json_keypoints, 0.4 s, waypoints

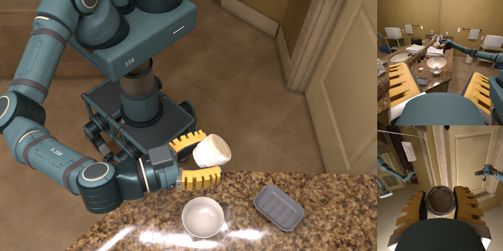R 654 -299 349, 47 88 1, -88 47 -1, 49. L 539 195 471, 18 -98 -7, -98 -18 -11, 87. Camera 834 -550 890, -39 42 -82, 72 70 2
{"right": {"points": [598.4, -404.9, 348.5, 685.0, -314.9, 349.6, 623.6, -282.5, 349.2]}, "left": {"points": [516.9, 312.6, 479.5, 486.8, 185.5, 465.3, 591.4, 204.4, 476.9]}}

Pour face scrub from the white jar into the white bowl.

{"right": {"points": [599.1, -404.2, 177.1, 681.5, -312.0, 179.1, 628.7, -284.2, 179.0]}, "left": {"points": [518.2, 313.0, 478.3, 488.0, 185.9, 464.3, 592.7, 204.9, 475.7]}}
